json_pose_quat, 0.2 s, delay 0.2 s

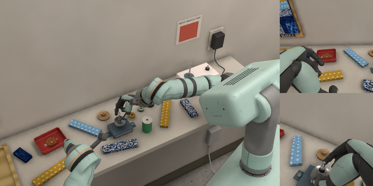R 562 -71 75, 13 51 -85, 95 -32 -4, 19, tips 12 16 105, 12 59 106, 5 36 61. L 505 143 133, 13 -56 -82, -98 -22 0, 31, tips 13 -10 91, 13 -69 91, 5 -36 62. Camera -55 514 974, 49 -55 -68, -75 -66 0
{"right": {"position": [0.562, -0.071, 0.075], "rotation": [0.176, -0.786, -0.555, -0.208], "gripper": 0.019, "thumb": [0.012, 0.016, 0.105], "index": [0.012, 0.059, 0.106], "middle": [0.005, 0.036, 0.061]}, "left": {"position": [0.505, 0.143, 0.133], "rotation": [0.187, 0.744, -0.597, 0.235], "gripper": 0.031, "thumb": [0.013, -0.010, 0.091], "index": [0.013, -0.069, 0.091], "middle": [0.005, -0.036, 0.062]}}

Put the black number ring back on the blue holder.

{"right": {"position": [0.561, -0.073, 0.081], "gripper": 0.020, "thumb": [0.012, 0.014, 0.104], "index": [0.012, 0.064, 0.106], "middle": [0.005, 0.036, 0.062]}, "left": {"thumb": [0.012, -0.010, 0.091], "index": [0.013, -0.070, 0.091], "middle": [0.005, -0.037, 0.062]}}
